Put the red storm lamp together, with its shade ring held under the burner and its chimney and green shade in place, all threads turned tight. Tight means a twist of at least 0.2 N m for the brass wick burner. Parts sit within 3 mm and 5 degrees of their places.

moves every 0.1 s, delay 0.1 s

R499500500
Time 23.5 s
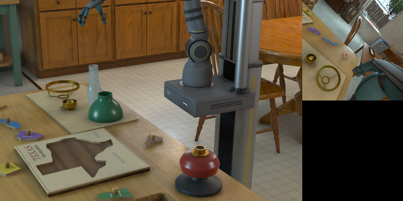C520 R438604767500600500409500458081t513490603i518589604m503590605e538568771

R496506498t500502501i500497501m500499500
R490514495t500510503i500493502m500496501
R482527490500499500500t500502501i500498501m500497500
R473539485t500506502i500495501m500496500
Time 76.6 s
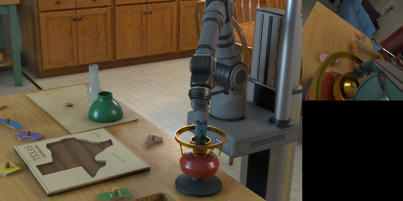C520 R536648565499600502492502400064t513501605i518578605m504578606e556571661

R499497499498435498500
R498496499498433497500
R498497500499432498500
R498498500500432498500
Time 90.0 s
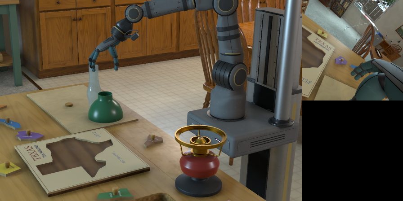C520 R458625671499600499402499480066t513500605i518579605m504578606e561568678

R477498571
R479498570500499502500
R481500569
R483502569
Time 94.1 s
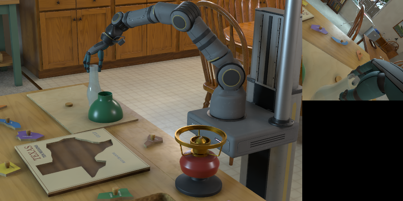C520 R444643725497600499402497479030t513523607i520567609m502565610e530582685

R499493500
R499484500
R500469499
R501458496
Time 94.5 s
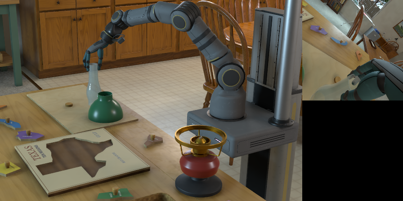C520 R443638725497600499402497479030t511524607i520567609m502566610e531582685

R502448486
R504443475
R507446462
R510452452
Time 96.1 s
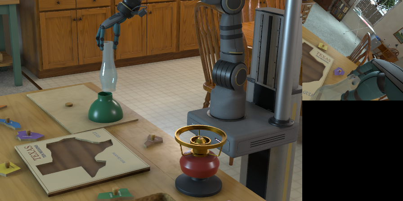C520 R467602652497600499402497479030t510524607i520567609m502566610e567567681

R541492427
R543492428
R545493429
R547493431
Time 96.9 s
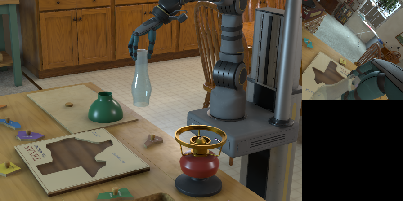C520 R499597602497600499402497480030t510524607i520567609m502566610e568567674

R550493445
R549494447
R549494449
R549496451
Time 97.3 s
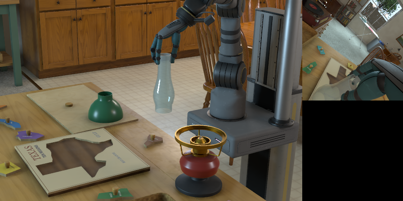C520 R514595586497600500402497479030t510524607i520567609m502566610e566568667

R550500453e502511462
R549505456
R543515463
R533523472
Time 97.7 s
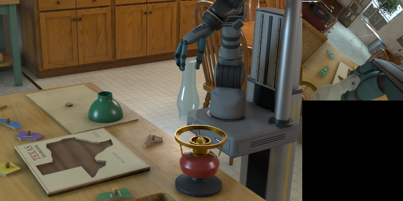C520 R530595570497600500402497479030t510524607i520567609m502566610e566571655

R519526484
R509523493
R503518498
R500513501
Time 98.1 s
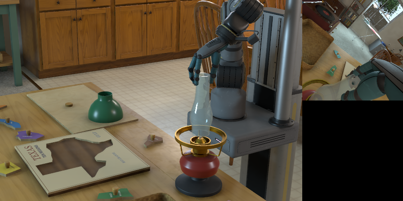C520 R537604565497600500402497479030t510524607i520567609m502566610e568573650

R499507501
hold
hold
hold
hold
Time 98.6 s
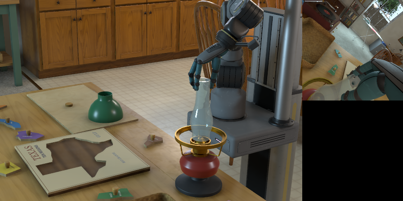C520 R537606565497600500402497479030t510524607i520567609m502566610e568573651

hold
hold
R498499502
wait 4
R499500501
R499501501
R500502502
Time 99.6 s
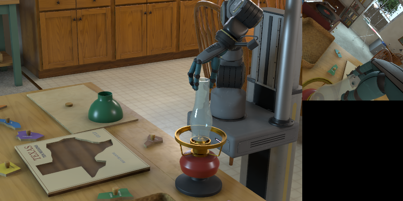C520 R537606565497600500402497479030t510524607i520567609m502566610e568573651

R500502502
R500503502
R499504501
R499506501
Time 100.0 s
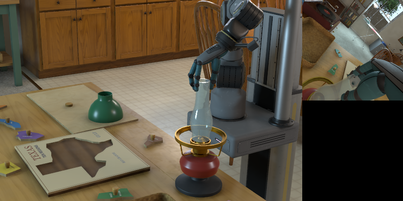C520 R537607565497600499402497479030t510524607i520567609m502566610e568573651

R498506501
R499506501
R499506501
R499506501
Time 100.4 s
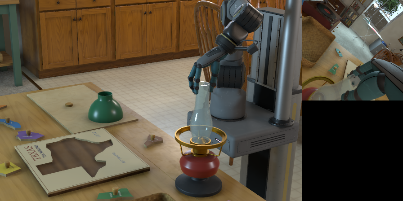C520 R537609565497600500402497479030t510524607i520567609m502566610e568573652

R499506501
R499505501
hold
R499499501
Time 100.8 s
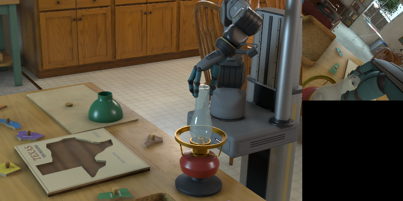C520 R537611565497600500402497479030t510524607i520567609m502566610e568573652

hold
hold
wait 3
Rt499510497m501487497
Rt499505499i499495500m500493499
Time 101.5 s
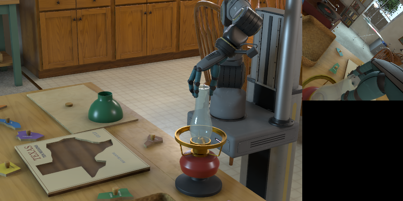C520 R537611565497600500402497479030t510523607i520567609m502566610e568573652

R499499501t500501500i500501500m500501500
R499498501t501502500i500503500m500503500
R499497501t501501500i501504500m500503500
R497490502t500500499i500503500m500503500
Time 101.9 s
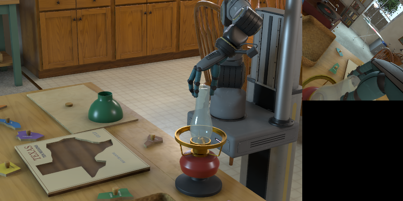C520 R537611565497600500402497479034t510520607i520568609m502567610e568573652

R493483505t500498499m500503499
R481479515500500499500t501492498i499510499m501507497
R467481526t502484497i498514497m501507496
R455491536t502480498i498514497m501509497
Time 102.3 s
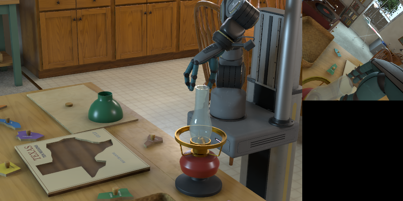C520 R532606569497600499402497479048t511514605i520576608m503573607e567571655

R449501542i499511497m500508498
R449510545500500499500t501491500i499508498m500504499
R449515547i500506498
R450517549t500499500
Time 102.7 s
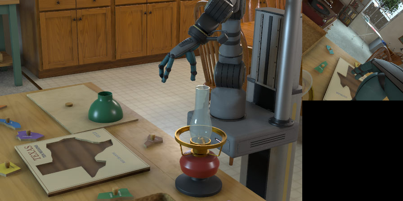C520 R518607581498600499402498479072t512499604i518586605m503580605e567569663

R450518551i500502499
R450518554500500499500
R450519556
R451520560
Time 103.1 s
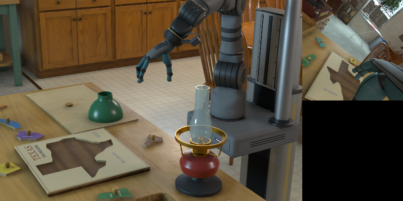C520 R502613598499600499402499478073t512499604i518589604m503580605e568567673

R452521563
R453522567501500499500
R454522568
R457522570
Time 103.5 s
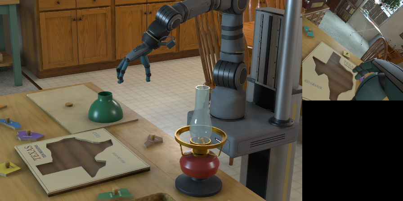C520 R486620618500600500402500478073t512499604i518589604m503580605e569567679

R459522571
R463521572500501499500
R466521571
R469520569i500499501
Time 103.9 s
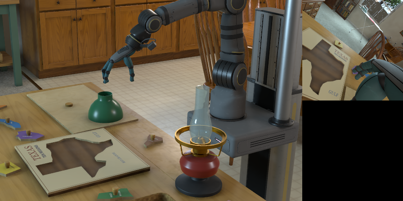C520 R473627642501600500402501478073t512499604i518589604m503580605e568567681

R472519568i500498501
R475518567i500496501
R477518566501500500500i500495501
R479519565i500496500
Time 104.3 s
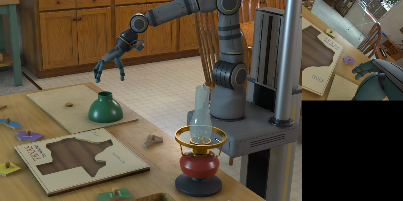C520 R464634664502600499402502479072t512499604i518586605m503580605e564567679

R481522564i500496500
R483527561500499500500i500496500
R486532555
R490535541500500499500
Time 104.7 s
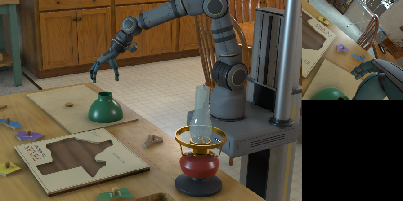C520 R457643687503600500402502478069t512499604i518580605m503580605e552570675

R494532526
R497523512
hold
hold
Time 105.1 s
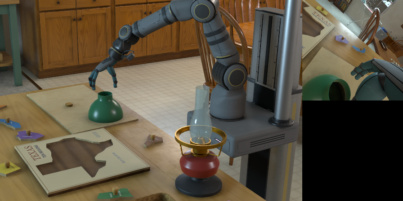C520 R456651694503600500402503479069t512499604i518579605m503580605e545572675

hold
R500500500
hold
R500503500t500504500i500499500m500499500
R500509500t501509501i500495501m500497500
R500514499t500504500i500498500m500499500
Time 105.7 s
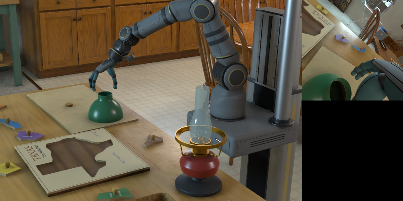C520 R456652694503600500402503479066t512500604i518579605m503579605e545572675

R500517500t500498500i500500499m500499500e493504496
R500515500t500496500
Ri500501500
hold
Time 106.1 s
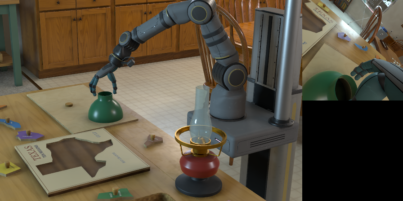C520 R456657694503600500402503479064t513501605i518578605m503578605e543573674

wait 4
R500500499
R500500498
hold
hold
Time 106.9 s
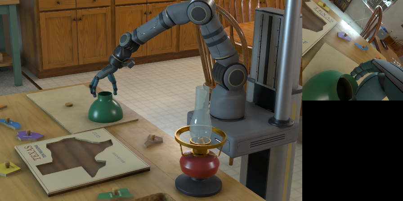C520 R456658693503600500402503479065t513500605i518578605m503578605e543574674

hold
Rt500502500i500498500m500497500
R499501501t500504500i500495500m500495500
Rm500495500
Rt500504500i500495500m500495500
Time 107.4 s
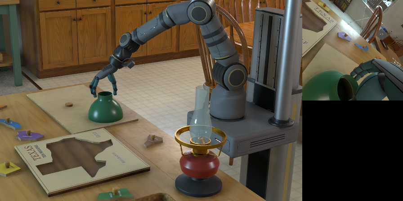C520 R456658693503600500402503479061t513502605i518576605m503576605e543574674

Rt500504500i500495500m500495500
Ri500495500m500495500
Rt500499500i500495500m500495500
Rt500501500i500499500m500499500
